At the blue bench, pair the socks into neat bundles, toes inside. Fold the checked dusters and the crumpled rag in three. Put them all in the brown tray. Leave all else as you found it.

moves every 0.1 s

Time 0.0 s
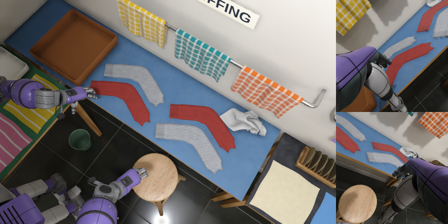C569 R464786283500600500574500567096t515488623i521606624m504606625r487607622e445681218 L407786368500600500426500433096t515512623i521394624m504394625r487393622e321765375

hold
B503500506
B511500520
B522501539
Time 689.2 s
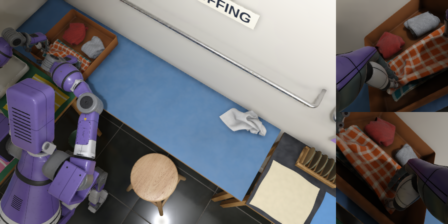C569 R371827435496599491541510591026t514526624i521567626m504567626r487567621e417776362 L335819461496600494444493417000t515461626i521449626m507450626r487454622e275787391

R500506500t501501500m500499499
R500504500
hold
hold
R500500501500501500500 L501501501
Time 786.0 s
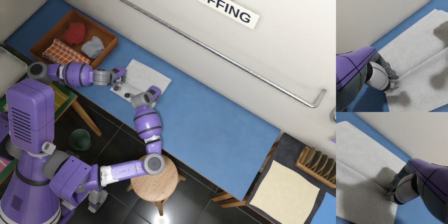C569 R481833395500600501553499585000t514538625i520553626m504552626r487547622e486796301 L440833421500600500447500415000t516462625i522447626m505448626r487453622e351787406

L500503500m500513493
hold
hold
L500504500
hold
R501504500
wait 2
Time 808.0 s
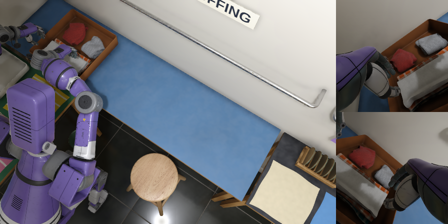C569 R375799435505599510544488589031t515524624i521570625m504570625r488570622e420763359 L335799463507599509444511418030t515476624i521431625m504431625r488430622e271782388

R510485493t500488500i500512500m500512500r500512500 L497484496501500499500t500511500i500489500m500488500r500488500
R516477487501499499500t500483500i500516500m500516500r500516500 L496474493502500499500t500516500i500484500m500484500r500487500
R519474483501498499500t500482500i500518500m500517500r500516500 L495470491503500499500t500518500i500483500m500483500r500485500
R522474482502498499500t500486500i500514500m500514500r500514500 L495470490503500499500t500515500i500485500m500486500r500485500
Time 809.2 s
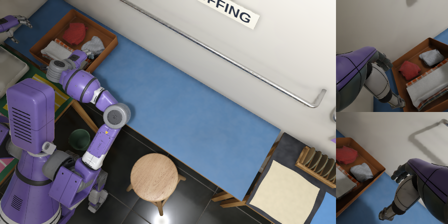C569 R404777412506598516535483592080t515499625i521594625m504594625r488595622e452752341 L328771453513598517441521422080t515501625i521406625m504406625r488405622e269778385

R531492477500498500500e530499474 L494487491501502499500
R528493478500497500500 L495490491
R526496480499497500500 L495492492501501499500
R522498483499498500500 L496495494501501499500
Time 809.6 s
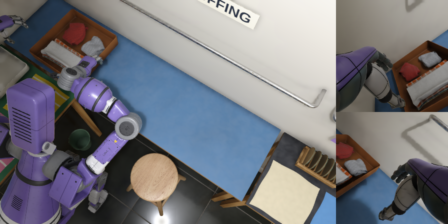C569 R416774403506598517532482593080t515499625i521594625m504594625r488595622e464752331 L326767449514597518440523423080t515501625i521406625m504406625r488405622e268778384

R516499487 L497496496501501499500
R509499493 L499498497
hold
hold
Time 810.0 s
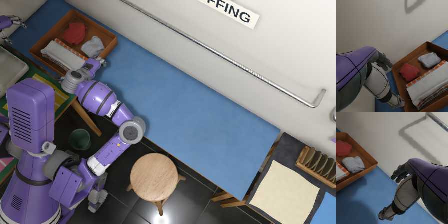C569 R419774401505598517532483593080t515499625i521594625m504594625r488595622e467754327 L326767448515597519440524424080t515501625i521406625m504406625r488405622e267778383

hold
hold
hold
hold
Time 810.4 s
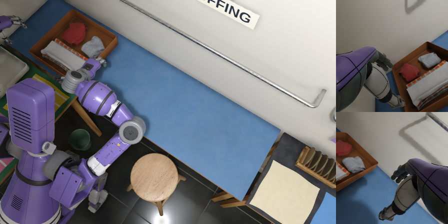C569 R419774401505598516532483593080t515499625i521594625m504594625r488595622e467754327 L326767448515597519440524424080t515501625i521406625m504406625r488405622e267778383

hold
hold
hold
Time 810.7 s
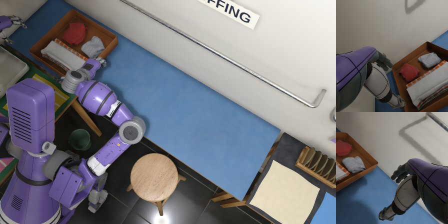C569 R419774401505598516532483593080t515499625i521594625m504594625r488595622e467754327 L326767448515597519440524424080t515501625i521406625m504406625r488405622e267778383

hold
hold
hold
hold
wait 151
done
